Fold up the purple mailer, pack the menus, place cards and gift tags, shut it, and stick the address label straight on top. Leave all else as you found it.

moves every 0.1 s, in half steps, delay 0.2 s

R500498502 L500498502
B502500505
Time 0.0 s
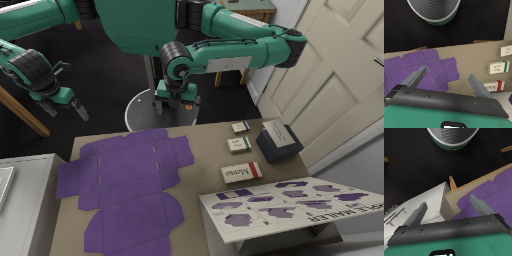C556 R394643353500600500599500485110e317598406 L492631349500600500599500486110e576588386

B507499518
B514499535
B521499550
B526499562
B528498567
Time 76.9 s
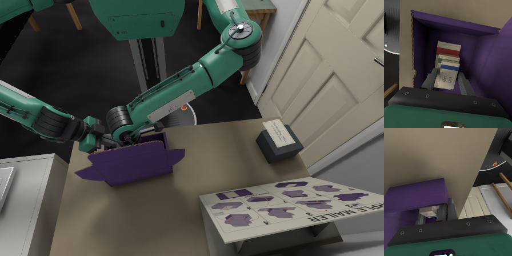C556 R437658334556582514476500597003e327574359 L458659320500600500525500403052e534573364

L503432503e512460502
Re506498495 L517412505496496507500e538448507
L537420509489490515500
L557446513484484524500
L563462513481482528500
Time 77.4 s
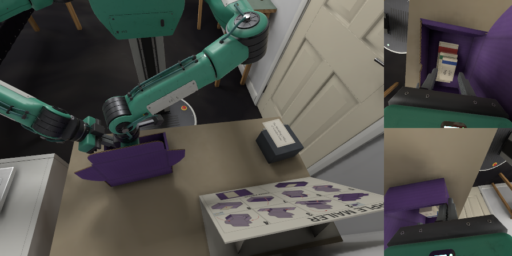C556 R437658334556582514476500597003e328574359 L460646320497600498527498404052e543564366

L562476515483484528500
L559478514484484526500
L560478514482482526500e597508559
L560478514482482526500e593508564
L561478512481484528500e588512569
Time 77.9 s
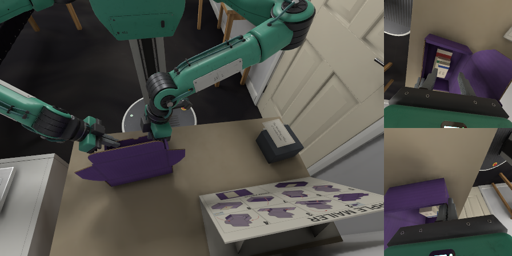C556 R437658334556582514476500597003e328573359 L476637323475594479542491410052e572564380

L560480508483484528500
L556480502483484528500
L551482497481484528500
L547484491482482526500
L543486484482482526500
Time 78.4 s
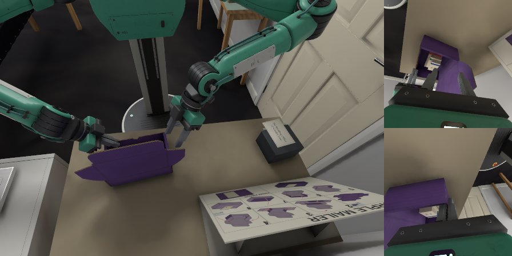C556 R437658334556582514476500597003e327573359 L491632325458580458558489420052e592569400

L540486479481484528500
L539488476481484528500
L537488474481482528500
L536490471481482528500
L533490468481484528500
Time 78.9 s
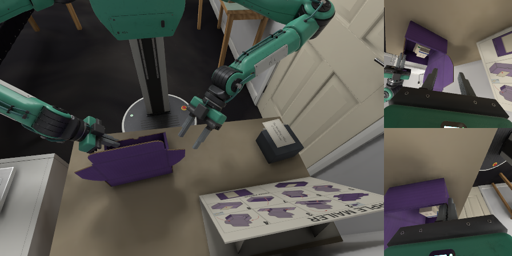C556 R437658334556582514476500597003e327574359 L502629320449562441571492430052e600577412

L532492464481484528500
L515502452483484522500
L486518435490490514500
L466520446493494508500
L465508485
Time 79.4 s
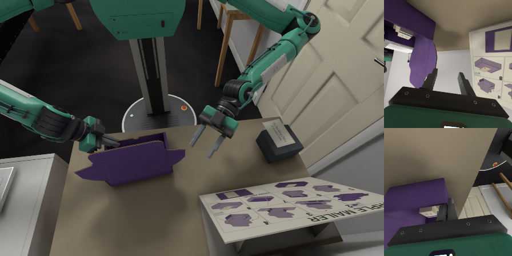C556 R437658334556582514476500597003e328573359 L509628309447537424582500443052e598597418

L470500524500502500500
L473494542500508500500
L465494539500518500500e508462488
L455492530500530500500
L451488516499538502500
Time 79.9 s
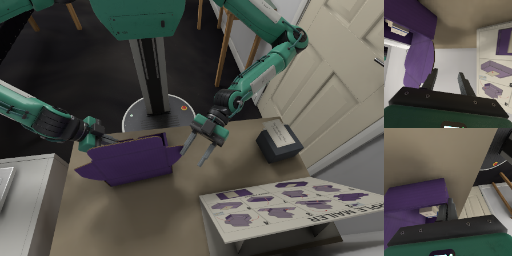C556 R437658334557581514476500597003e327574360 L502631309445535424581501441052e596600416

L454492507499536502500
L460494502500534500500
L458496502500536500500e440364408
L457496497500538500500
L456498495501538498500
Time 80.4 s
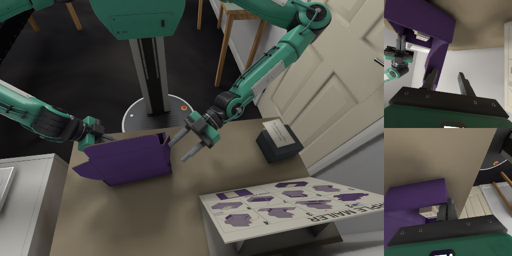C556 R437658333557581513477500597003e327573360 L491629312425534443561501421052e594573402

L462498493501536498500
L475496492501530498500e439470452
L485496493500526500500e457492468
L490496493500524500500e468506475
L491496495500520500500e475514480
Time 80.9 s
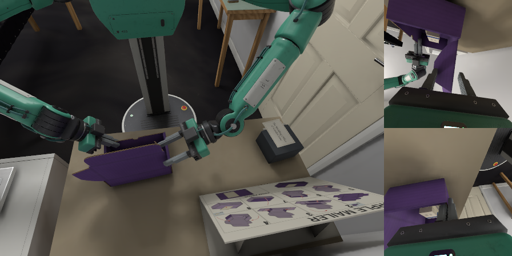C556 R437658333556582513477500597003e328573359 L481629309410534471531501405053e575553383

hold
L498498501500502500500
hold
hold
L498498499500500500460
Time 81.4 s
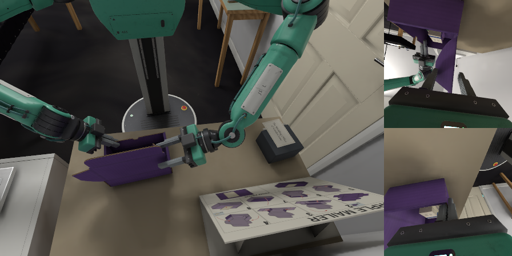C556 R437658333556582513477500597003e328573359 L479629308408534482519501402053e572555381

L498498499500500500460e502512501
L499498502500500500460e506518502
L503498503500498500490
L503498503500498500495
L501498502
hold
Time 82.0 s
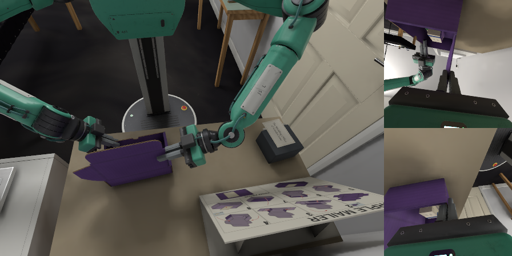C556 R437658334556582514476500597003e328573359 L479628308408534482520501402014e573556382

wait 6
L501498502
hold
hold
R478462497500500500537
R455428488
R451414468498500506500 L503498505498500499500
R463418455496500511500 L501496504
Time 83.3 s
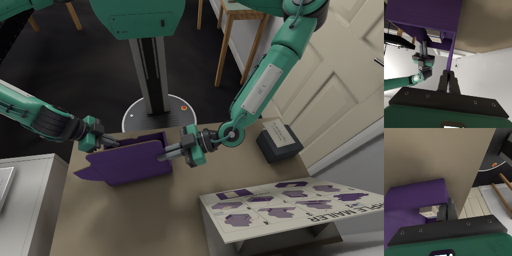C556 R435655333555582514476500597003e326572360 L479628308408534482520501402005e573557382

R479424439496500520500
R487428427495500524500e532454470
R491430422494498525500e545448462
R489432426494498525500
R489430426494500525500
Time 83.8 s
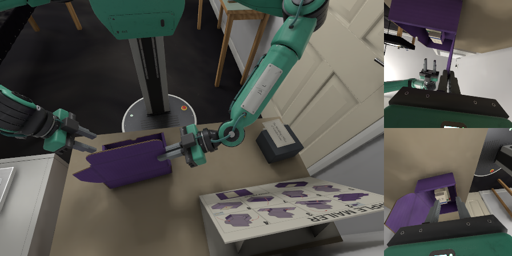C556 R426633317543590511476500597040e327559359 L479629308408534482520501402005e573557382

R491436428495500524500
R502466432495500515500
R513502443e550498467
R516532467499500502500
R514544494
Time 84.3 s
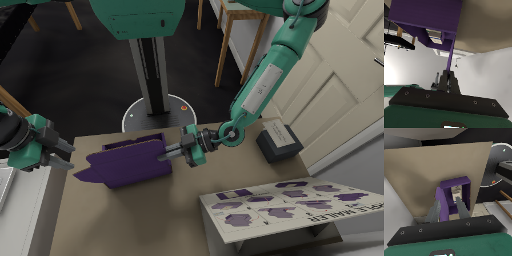C556 R425620298526596508475499597040e339552351 L479629308408534481520501402005e574557382

R510544507
R508530507
R505516506
hold
hold
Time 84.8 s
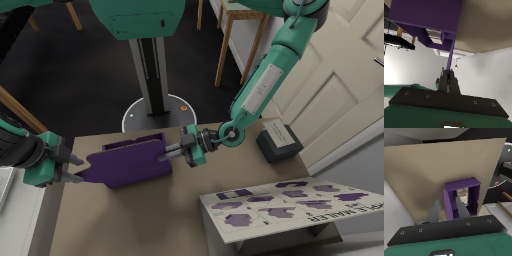C556 R428629296525596508475499597040e342556349 L479629308408534481520501402005e574557382

hold
R501498502500500500460
hold
hold
hold
hold
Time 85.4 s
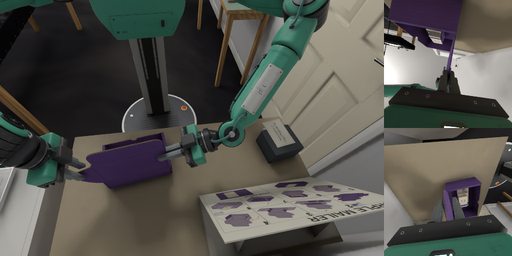C556 R428630296525596508475499597003e342556349 L479629308408534482520501402005e574557382

hold
R499496504498508499500 L499498502500500500500
R500496508498522499500
R498498514496534499500e489488507 L501498504498500499500
R499498516496538499500 L500498508496500499500
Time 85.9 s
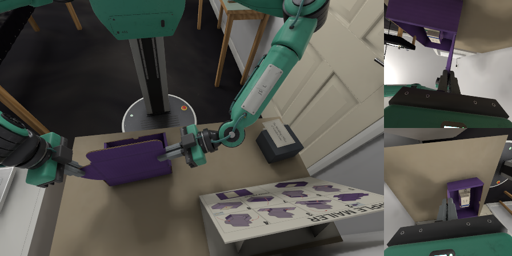C556 R428630296525596506480499598002e342556349 L479629308408534482519500402005e573557382

R499498516494538498500 L500496508494500498500
R499498518494538498500 L500498508494500500500
R499498518492538498500 L500498508494500500500
R500500519493538496500 L499498510494500498500
R500500519493540496500e491490508 L499498510492500498500
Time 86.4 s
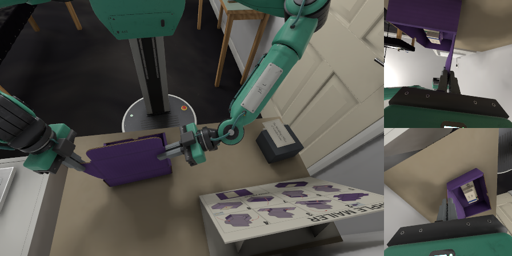C556 R428630300527596491517504598002e336553353 L479629310408534480519495402005e575557383

R502500521493538496500 L500498508492500500500
R502502521493538496500 L500498508492500500500
R504502520494538494500 L500498508492500498500
R504502520494538494500 L499498510490500497500
R504504520494538494500 L499500510490500499500
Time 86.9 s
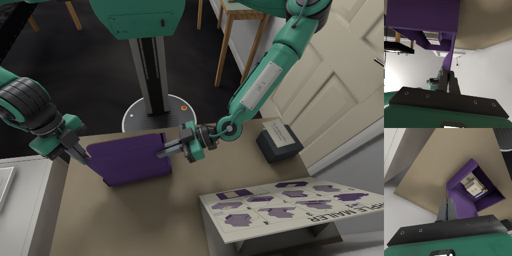C556 R428630305526594477547509588002e333551356 L478629311409535478519488402005e577558384

R504504520494538492500 L499500510492500500500
R505504518492540491500e508506494 L501500511490500497500
R507504517493538489500e506506494 L501500511490498497500
R507504517495538490500 L501500511490498499500
R507504517495538490500 L501500509492500500500
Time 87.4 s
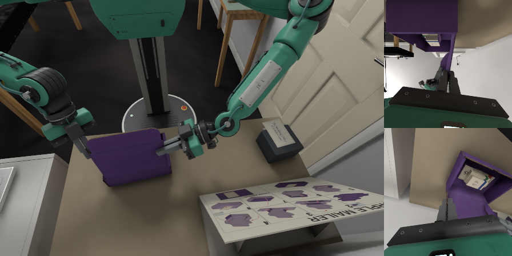C556 R430632310522589461577509564002e332552356 L478629313410535475519479404005e580560386

R507506517495538490500 L501500509492500498500
R508506515495538488500 L501500509490500497500
R509506513497536489500 L500500508490500499500
R509506513497536489500 L501500511490500499500
R507508512495534488500e517518486 L500500513488500498500
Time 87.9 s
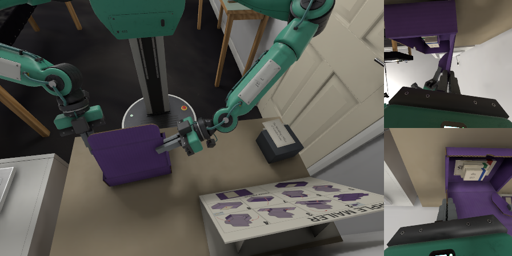C556 R432633313516585450594503534002e335557353 L477630315410534472518471406005e582563388

R504512516491530487500e514524490 L499504516480500496500
R500518519488524486500e508532494 L497506522473500494500
R498520520485516487500e503532497 L497508524471502493500
R497520518488510490500 L498508520473502494500
R496518513490504493500 L499508516476502497500
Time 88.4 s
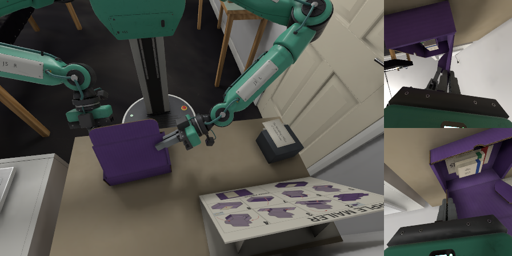C556 R434636317513578438599494513002e338563351 L477631319412534466517457412005e585568392

R496520511491502495500 L499508516476500495500
R495516509495502494500 L498506514480500496500
hold
R497506503 L501500502
hold
